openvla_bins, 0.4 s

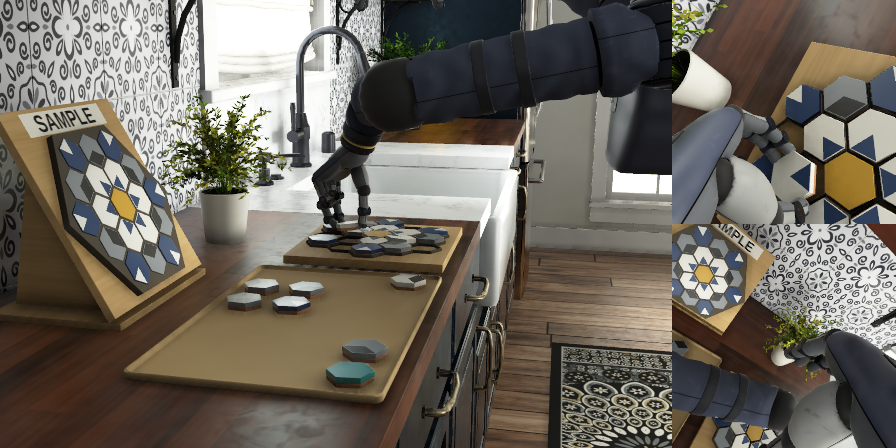R 92 -327 1296, 0 98 21, -96 -6 28, 96, tips 15 -12 123, 21 106 124, 4 106 125, -13 107 122, -28 104 102. L 23 -6 1516, 13 99 9, 71 -3 -71, 41, tips 15 -18 124, 24 -74 126, 6 -74 125, -10 -43 56, -22 -41 51. Camera 1283, 0 -98 -21

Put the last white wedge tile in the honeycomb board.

128 128 128 128 128 128 255 128 128 128 128 128 128 128 128 128 128 128 128 128 128 128 128 133 129 128 128 128 70 128 128 128 128 128 128 128 128 128 128 128 128 128 128 128
